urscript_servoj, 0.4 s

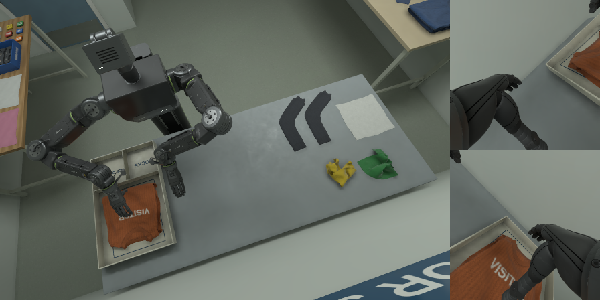R joints 45 76 -59 132 38 -62 60, 463 -266 202, 10 1 -99, 99 6 10, 81, tips 13 -23 96, 18 101 97, 3 102 98, -10 102 95, -24 99 77. L joints 103 15 -119 119 44 -74 114, 464 -17 202, 11 0 -99, -99 7 -11, 81, tips 12 23 96, 18 -101 97, 3 -102 98, -11 -102 95, -24 -98 78. Torso joints 790. Base. Camera 751 205 1187, -35 6 -93, 34 94 -7
servoj([0.7828, 1.3184, -1.0212, 2.2990, 0.6606, -1.0784, 1.0460]) # right
rq_move(0) # right
set_thumb([0.013, -0.023, 0.096]) # right
set_index([0.018, 0.101, 0.097]) # right
set_middle([0.003, 0.102, 0.098]) # right
set_ring([-0.010, 0.102, 0.095]) # right
set_little([-0.024, 0.099, 0.077]) # right
servoj([1.7972, 0.2591, -2.0694, 2.0769, 0.7734, -1.3000, 1.9970]) # left
rq_move(0) # left
set_thumb([0.012, 0.023, 0.096]) # left
set_index([0.018, -0.101, 0.097]) # left
set_middle([0.003, -0.102, 0.098]) # left
set_ring([-0.011, -0.102, 0.095]) # left
set_little([-0.024, -0.098, 0.078]) # left
set_torso([0.790])
set_base([0.000, 0.000, 0.0000])

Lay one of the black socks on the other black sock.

servoj([0.7832, 1.3171, -1.0213, 2.2986, 0.6603, -1.0796, 1.0458]) # right
set_thumb([0.013, 0.023, 0.097]) # left
set_little([-0.024, -0.099, 0.077]) # left
set_base([-0.019, 0.108, 0.0216])
